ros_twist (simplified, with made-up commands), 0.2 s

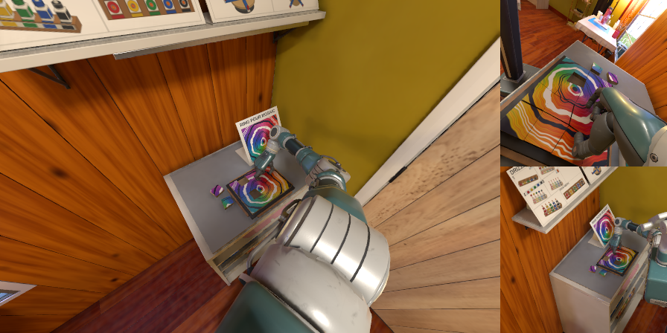R 346 -517 891, -13 4 -99, 30 96 -1, 34, tips 16 13 110, 15 81 112, 6 43 74, -10 41 64, -22 40 58. Base. Head -53 49. Camera 98 -68 1557, 40 -52 -76, -80 -60 0

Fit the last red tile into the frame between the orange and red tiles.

twist: {linear: {x: 0.002, y: -0.003, z: 0.040}, angular: {x: 0.00, y: 0.00, z: 0.00}}
gripper: {position: 0.037}
thumb: {thumb_x: -0.005, thumb_y: -0.001, thumb_z: 0.001}
index: {index_x: 0.000, index_y: 0.000, index_z: 0.000}
middle: {middle_x: 0.000, middle_y: 0.000, middle_z: 0.000}
ring: {ring_x: 0.000, ring_y: 0.001, ring_z: 0.008}
little: {little_x: 0.000, little_y: 0.000, little_z: 0.000}
cmd_vel: {linear: {x: 0.000, y: 0.000}, angular: {z: 0.00}}
head: {pan: 0.00, tilt: 0.00}
